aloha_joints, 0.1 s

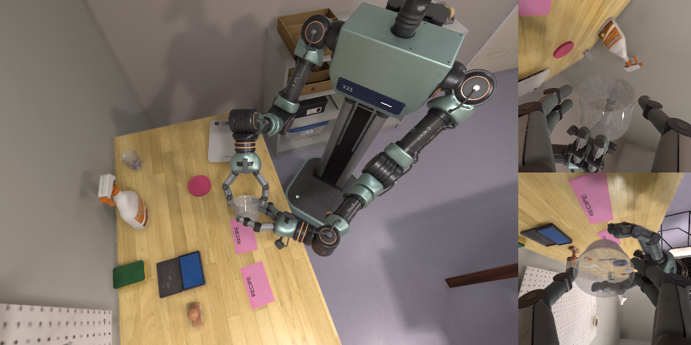R joints 31 3 108 -151 94 68, 641 -149 191, 62 44 -65, -58 82 -1, 73, tips 0 -48 145, 12 43 147, -12 43 147. L joints 42 -15 53 -106 71 -33, 657 -130 167, 18 -98 -4, 75 11 65, 94, tips 0 58 145, 12 -53 147, -12 -54 147. Torso joints 744. Camera 882 46 907, -42 -26 -87, -55 84 1
[0.735, -0.260, 0.931, -1.842, 1.243, -0.580, 0.75, 0.000, 0.058, 0.145, 0.012, -0.053, 0.147, -0.012, -0.054, 0.147, 0.548, 0.050, 1.882, -2.640, 1.645, 1.190, 0.58, 0.000, -0.048, 0.145, 0.012, 0.043, 0.147, -0.012, 0.043, 0.147, 0.744]

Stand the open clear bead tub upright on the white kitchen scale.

[0.734, -0.260, 0.932, -1.843, 1.243, -0.580, 0.85, 0.000, 0.062, 0.145, 0.012, -0.061, 0.146, -0.012, -0.061, 0.146, 0.548, 0.050, 1.882, -2.640, 1.645, 1.191, 0.46, 0.000, -0.036, 0.145, 0.012, 0.033, 0.146, -0.012, 0.033, 0.146, 0.744]
